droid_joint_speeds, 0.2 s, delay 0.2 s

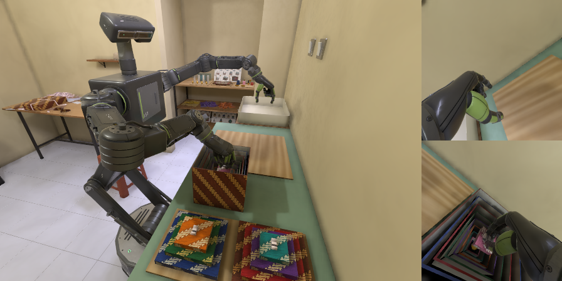R joints 89 43 -99 124 -138 77 -93, 469 -116 139, 8 1 -100, 100 4 8, 9, tips 16 35 124, 24 59 125, 7 59 125, -9 40 59, -20 38 54. L joints 116 55 -110 82 87 -60 29, 603 350 280, 1 0 -100, -100 -1 -1, 43, tips 15 -7 125, 15 -86 126, 6 -44 75, -10 -40 66, -21 -39 60. Torso joints 413. Base. Camera 574 -729 581, -22 85 -47, 97 25 0

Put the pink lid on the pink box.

[-0.17, -0.02, -0.09, -0.06, -0.23, -0.09, 0.07, 1.00, 0.000, 0.000, 0.000, 0.000, 0.000, 0.000, 0.000, 0.000, 0.000, 0.000, 0.000, 0.000, 0.000, 0.000, 0.000, 0.00, 0.00, 0.00, 0.00, 0.00, 0.00, 0.00, 0.56, 0.000, 0.000, 0.000, 0.000, 0.000, 0.000, 0.000, 0.000, 0.000, 0.000, 0.000, 0.000, 0.000, 0.000, 0.000, 0.000, 0.000, 0.000, 0.00]
